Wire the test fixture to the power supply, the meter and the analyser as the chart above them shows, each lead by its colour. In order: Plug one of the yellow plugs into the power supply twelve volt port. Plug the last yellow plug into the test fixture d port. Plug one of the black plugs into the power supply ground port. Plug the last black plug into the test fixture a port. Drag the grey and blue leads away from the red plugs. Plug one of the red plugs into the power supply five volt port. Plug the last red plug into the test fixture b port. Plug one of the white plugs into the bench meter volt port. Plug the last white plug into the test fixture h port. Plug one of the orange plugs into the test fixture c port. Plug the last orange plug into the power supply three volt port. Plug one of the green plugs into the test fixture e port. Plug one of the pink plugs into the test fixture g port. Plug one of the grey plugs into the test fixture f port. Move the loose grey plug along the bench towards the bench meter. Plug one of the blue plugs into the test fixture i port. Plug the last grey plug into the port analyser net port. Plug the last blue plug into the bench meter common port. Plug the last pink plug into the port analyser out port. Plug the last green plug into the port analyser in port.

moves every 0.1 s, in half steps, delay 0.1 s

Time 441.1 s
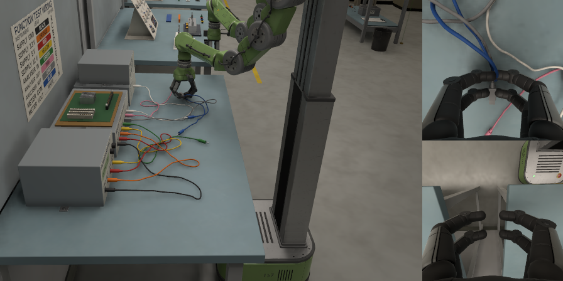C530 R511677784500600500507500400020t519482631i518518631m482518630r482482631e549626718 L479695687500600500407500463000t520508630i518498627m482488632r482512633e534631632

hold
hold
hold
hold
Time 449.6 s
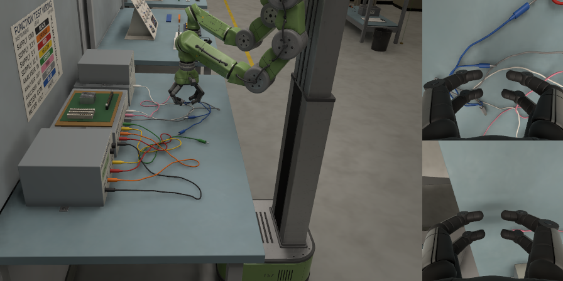C530 R482679742499600497497497400027t519478631i518521631m482521630r482479631e548631706 L484681634500600502406500466035t519528631i518477631m482477631r482523631e555637605

R466500374495538504500 L512500362t500494500
R483500368495552504500 L512500362497496501500
R495500364495560504500 L514500363497496501500t500496500
R500502364495566504500 L514500363t500499500
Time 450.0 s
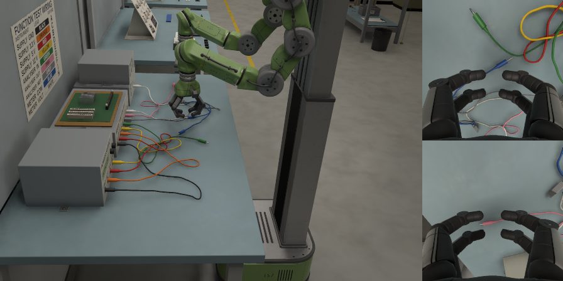C530 R475679720496600496473495404027t519478631i518521631m482521630r482479631e551633702 L486681610500600502407501464024t519522631i518482631m482481631r482519631e561637602

R500508367497566505500 L512500362496496500500t500497498i500507497m500507497r500493497
R499522377497562505500 L511500364496496500500t500499500i500500499m500501500r500500499
R499538393495554504500 L510500363498496499500t500498500i500499500m500499500r500501500
R498548435495534504500 L511500364498496499500
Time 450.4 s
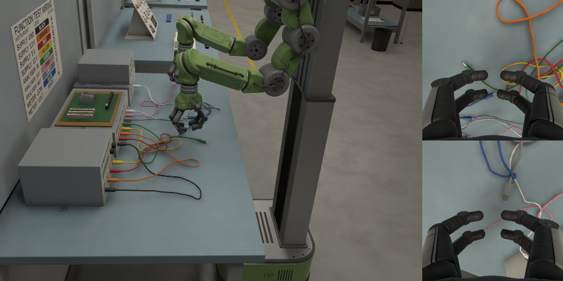C530 R475682690491600498430492429027t519478631i518521631m482521630r482479631e555638699 L489681578500600501408500461018t519519630i518485629m482485630r482516629e559635600

R500546472496514502500 L514500363497494501500
R501528494 L524498366497486501500
R502510501 L540496371497472501500
L561494381497450498500
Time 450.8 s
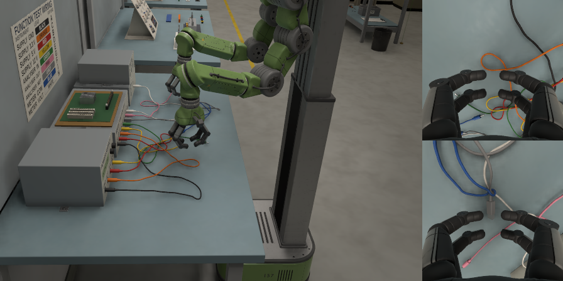C530 R475690683490599498423491437027t519478631i518521631m482521630r482479631e556640699 L492681551500600502411501454020t519518631i518482630m482482630r482518630e553634593

R502498501 L580494392497430498500
L593492401498416499500
L599490407498408499500
L598488413498406499500
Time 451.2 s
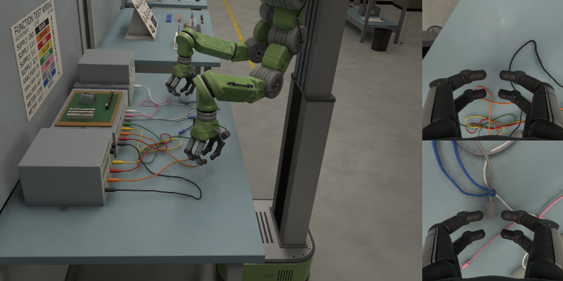C530 R475690683489599497423490437027t519478631i518521631m482521630r482479631e556640699 L509680529499600502445501417020t519518631i518482630m482482630r482518630e555634587

L591486421497410498500
L572484438499428497500
L551486455499448497500
L527492476498472499500
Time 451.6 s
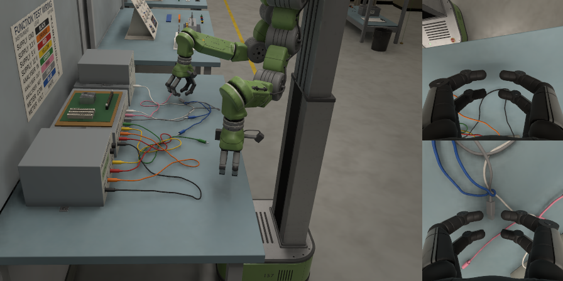C530 R475690683489599497423490437027t519478631i518521631m482521630r482479631e556640699 L524677515499600501494501400020t519518631i518482630m482482630r482518630e556634583

hold
hold
hold
L502498501
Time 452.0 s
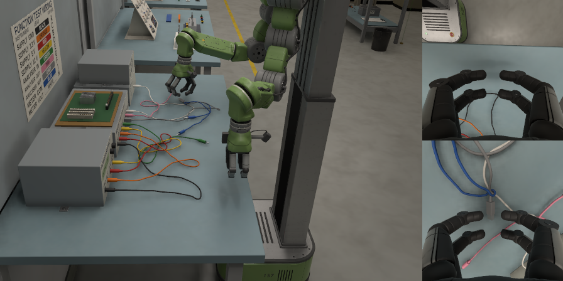C530 R475690683489599497423490437027t519478631i518521631m482521630r482479631e556640699 L527677512499600500507500400020t519518631i518482630m482482630r482518630e556633581

L502498501
R502500504 L502496501
hold
L502498504
hold
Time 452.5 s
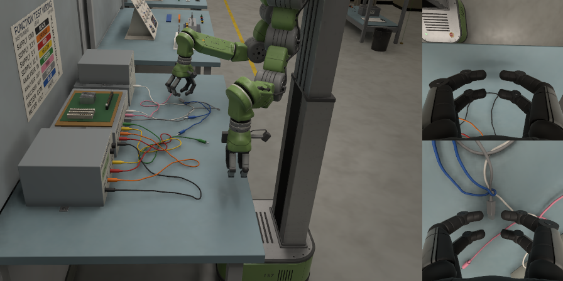C530 R475690684490599497423490437027t519478631i518521631m482521630r482479631e556640699 L527676512499600500506500400020t519518631i518482630m482482630r482518630e556633581

hold
R502510504502500513500
R502524504502502524500
R503534502501502522500
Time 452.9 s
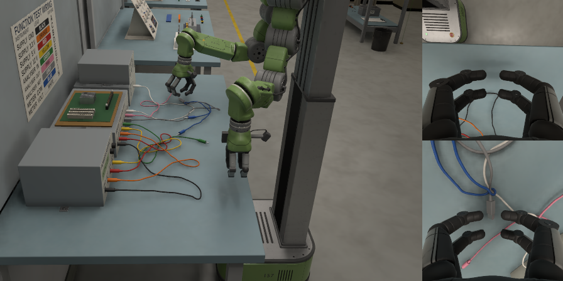C530 R474692684484599498424487437027t519478631i518521631m482521630r482479631e561640700 L527676512500600500506500400020t519518631i518482630m482482630r482518630e556633581

R503534499499500513500
R502522501
hold
R501502503
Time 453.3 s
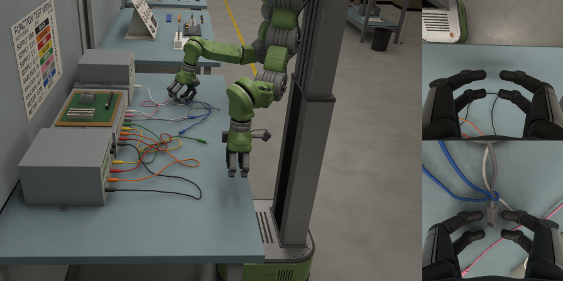C530 R474697684476597498425480437027t519479630i518521631m482521630r482479631e564641701 L528676512499600500506500400020t519518631i518482630m482482630r482518630e556633581

hold
Rt500504500i500497500m500497500r500503500
Rt500506500i500495500m500495500r500505500
Ri500495500r500505500
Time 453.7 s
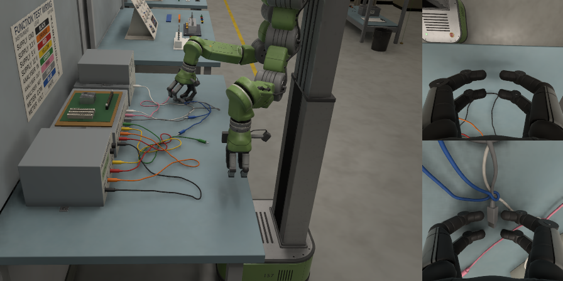C530 R474697684476597498425481437023t519481630i518520631m482520630r482480631e564641701 L527676512499600500506500400020t519518631i518482630m482482630r482518630e556633581

Ri500495500m500495500r500505500
Rt500502501i500495500m500495500r500505500
Rt500497501i500499500m500495500r500505500
Ri500500499m500495500r500505500
